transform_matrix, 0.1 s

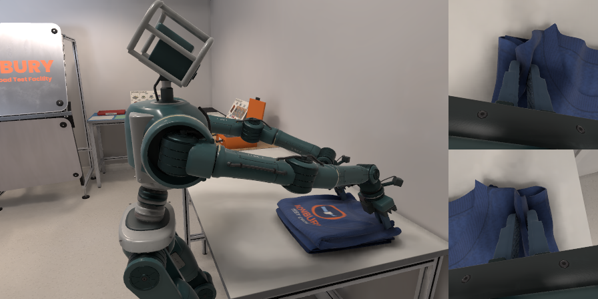R 725 -155 64, 46 -2 -89, 5 -100 5, 12. L 703 59 66, 49 11 -86, 9 -99 -7, 12. Base. Camera 30 -895 581, 18 94 -28, 98 -19 -1
right matrix: 0.888 0.053 0.456 0.725 0.072 -0.997 -0.024 -0.155 0.454 0.055 -0.889 0.064; gripper: 0.012
left matrix: 0.865 0.094 0.492 0.703 0.045 -0.993 0.111 0.059 0.499 -0.074 -0.863 0.066; gripper: 0.012
base: 0.000 0.000 0.000

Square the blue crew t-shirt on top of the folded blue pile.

right matrix: 0.886 0.063 0.460 0.725 0.079 -0.997 -0.016 -0.154 0.457 0.051 -0.888 0.063; gripper: 0.009
left matrix: 0.866 0.084 0.494 0.702 0.042 -0.994 0.096 0.057 0.499 -0.062 -0.864 0.066; gripper: 0.009
